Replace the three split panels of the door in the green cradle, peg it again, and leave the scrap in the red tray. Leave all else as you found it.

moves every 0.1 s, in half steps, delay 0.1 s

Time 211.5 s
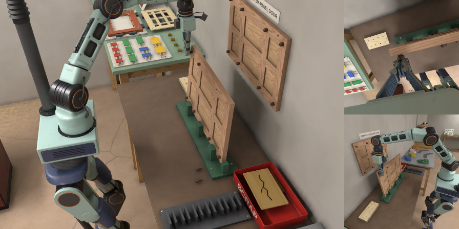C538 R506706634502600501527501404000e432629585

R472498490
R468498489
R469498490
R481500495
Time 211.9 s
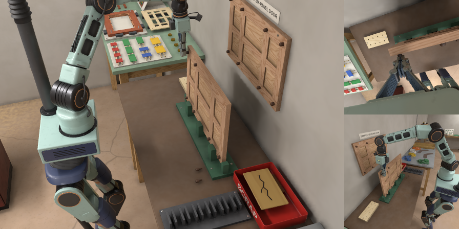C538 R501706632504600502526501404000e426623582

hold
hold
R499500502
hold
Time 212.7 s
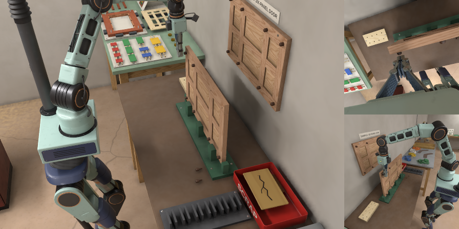C538 R497706631504600502526501404000e422621581

R452522427
R463534410
R477540398
R493542396
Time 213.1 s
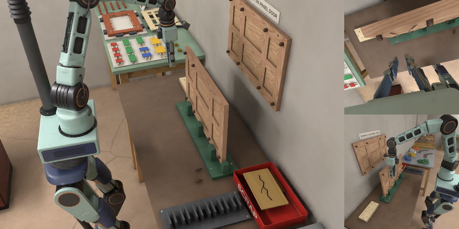C538 R487711617505600503526501404031e414612571

R503542399
R509546398
R514546398
R519546399
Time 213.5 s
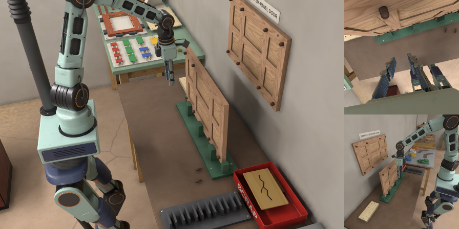C538 R487721595504600503527501404040e414608561

R522544401e520502491
R523546400e527506496
R526546402498500499500
R527548401
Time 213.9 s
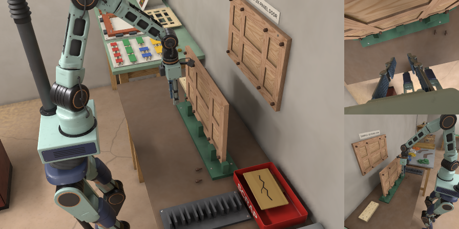C538 R491731573504600503527501404040e419608558

R528548404
R528550404
R529550405
R529550402
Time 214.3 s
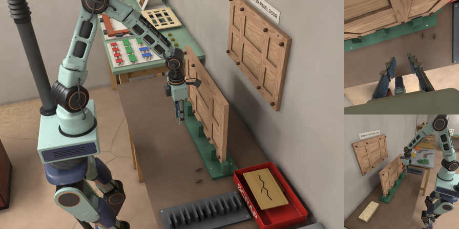C538 R497741552504600502527501404040e430611556

R528550404
R525554407e564534472
R525558409
R524562411
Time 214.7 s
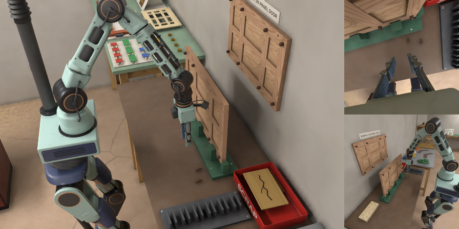C538 R502753531504600502527501404040e444618550

R521568414
R517576429
R514580442
R509566464
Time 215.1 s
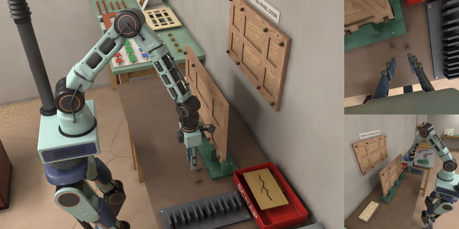C538 R507768513504600502527501404040e459628539

R503548484
R501524496
hold
hold
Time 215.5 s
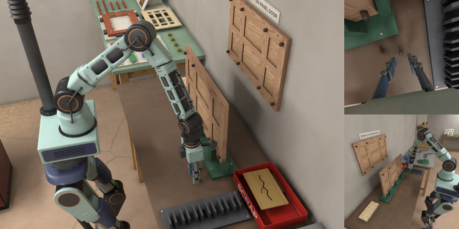C538 R508779507504600502527501404040e466636533

R499500502
R502502501500500500488
R503514503
R506528502500498500500
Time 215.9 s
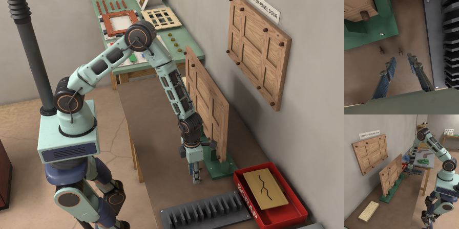C538 R508779508505600502527501404038e466636533

R503534503
R500528500
R500516500
hold
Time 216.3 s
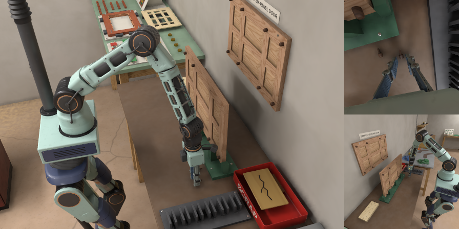C538 R509785508504600502528501404028e469640532

hold
R500502500500500500472
hold
hold
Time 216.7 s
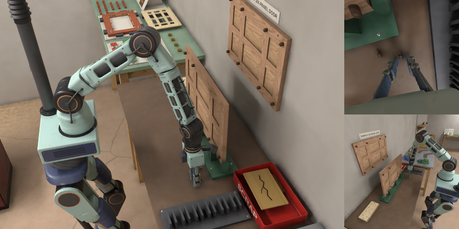C538 R509786508504600502527500404026e469640532

hold
hold
hold
hold
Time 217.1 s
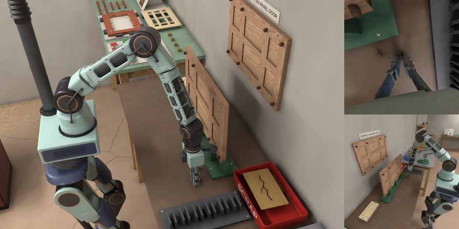C538 R509786508504600502528501404012e469640532

hold
R502482501e492488509
R500462503e483474517
R498436512e469458529
R496420520e455448536
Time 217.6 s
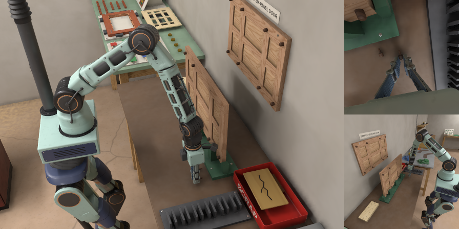C538 R509782508505600502528500404012e467638533

R496406530e444442542
R494406539e439444543
R494410545e439450540
R493410549e437454536
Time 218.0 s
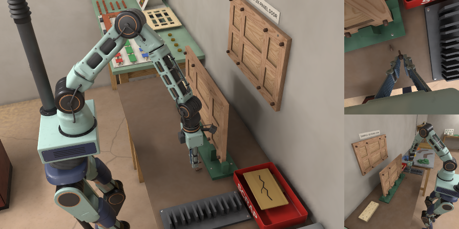C538 R508763514505600502528500404012e456626541

R494410555
R496412556
R498414556
R500414557
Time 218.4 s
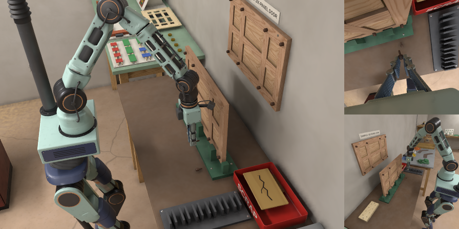C538 R507744526505600502528500404012e441616548

R501414558
R505416556
R514416558
R521418556
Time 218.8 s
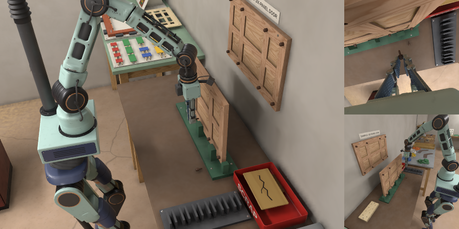C538 R507725538505600501527500404012e429610549

R534424554
R543434546
R543454533e521514522
R534476518
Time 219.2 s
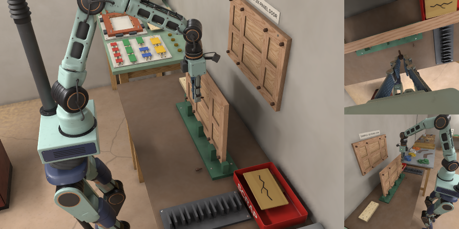C538 R514708549504600501527500404012e428609551

R521490509
hold
hold
hold
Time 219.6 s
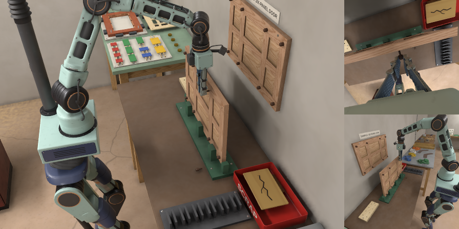C538 R519704552504600502527500404012e431611554

R506502499
R511502499
R517502501499500502500
R521500507499500504500
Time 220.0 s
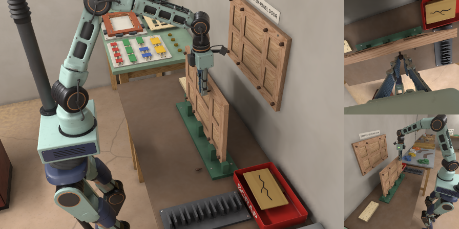C538 R520705551504600502527500404012e432612554

R525498508498502506500
R528500507498500506500
R526500506499500507500
R522502505499500507500
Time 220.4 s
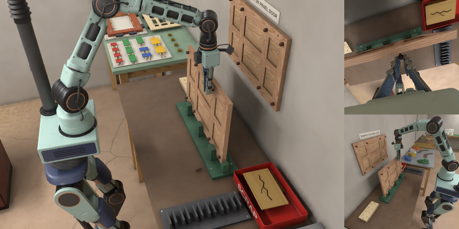C538 R525704553500600500527500404012e439616556

R515502504
hold
hold
R509502502
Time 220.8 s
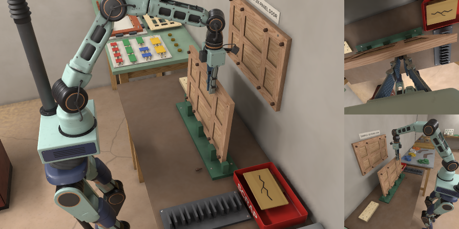C538 R527704553497600500527501404012e443620557

R517504504
R522504505
R523504506
R525504508
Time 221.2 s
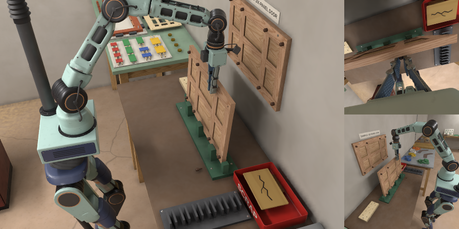C538 R529704554496600500527501404012e445621557

R523504506
R523504506
hold
hold
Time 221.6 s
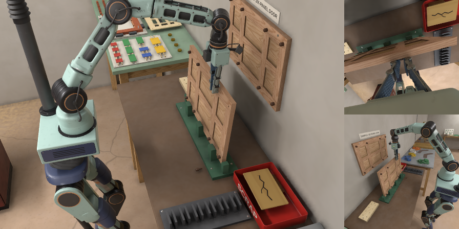C538 R531704554495600499527501404012e448623558

hold
R504504501
R494504498
R481504495502500491500
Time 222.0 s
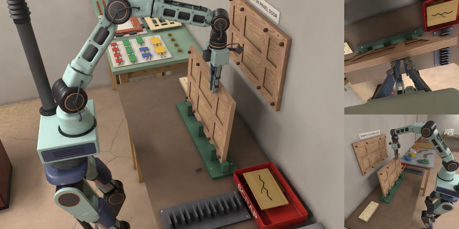C538 R530704554496600500527501404012e447623558

R474504491503500490500
R471502491502500491500
R475502492501500493513
R485502496501500496500
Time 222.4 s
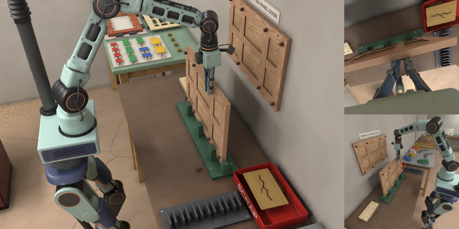C538 R525704553503600501527500404012e438616556

hold
hold
hold
hold
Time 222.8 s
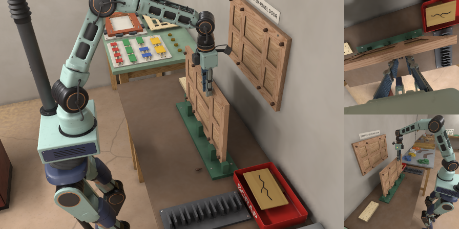C538 R524705552504600502527500404025e435614555

R484500494
R463504488500500500514
R442518476
R434540464
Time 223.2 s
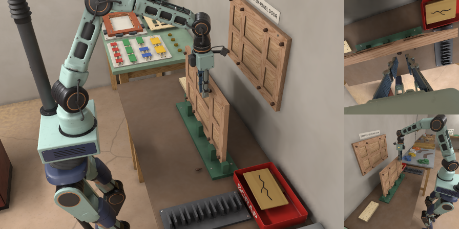C538 R518706551505600502527500404031e432612553

R445564457e476488488
R460584454
R476594457
R489596457
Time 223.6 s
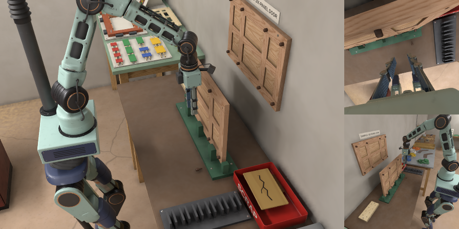C538 R507721542504600502527501404039e427609550

R497600459
R505598463
R506602464
R508598465
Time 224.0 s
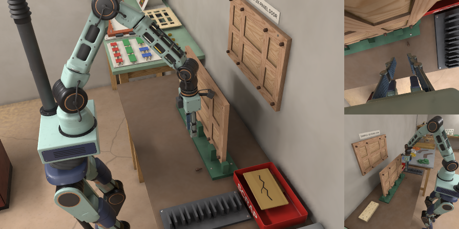C538 R507743533504600502527501404039e438615551

R507600467
R507602469e569552489
R508600475
R507596482
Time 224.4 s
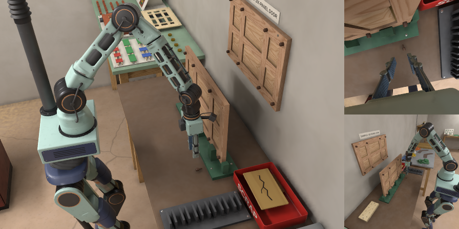C538 R509765526504600502528501404039e454625548

R503572490
R501548496
R500522500
hold
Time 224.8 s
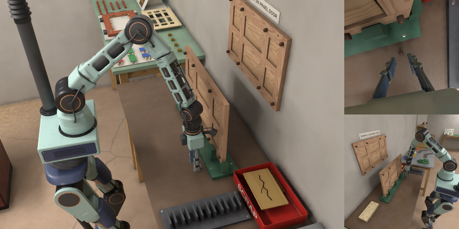C538 R509779524504600502527501404039e464635545

hold
R500500500
R500502500500500500488
R503514500
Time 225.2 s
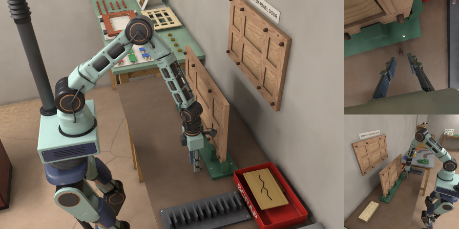C538 R509779524504600502528501404039e464635544

R504528501500500497500
R504534501
R500526500
R500514500
